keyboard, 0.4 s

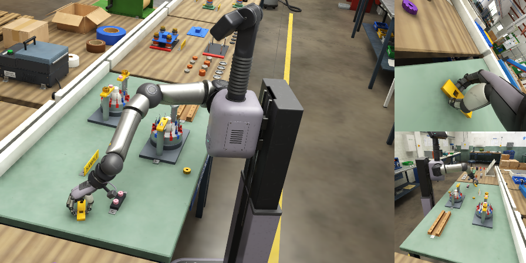R -269 985 1081, 0 100 0, -98 0 -20, 22, tips 13 23 104, 20 57 105, 6 57 105, -8 34 53. Base. Camera 1000, 6 51 86, 99 -11 0

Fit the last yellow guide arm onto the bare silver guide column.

> r43 x15 index -1 -1 1 middle -1 -2 0 ring 0 0 -1
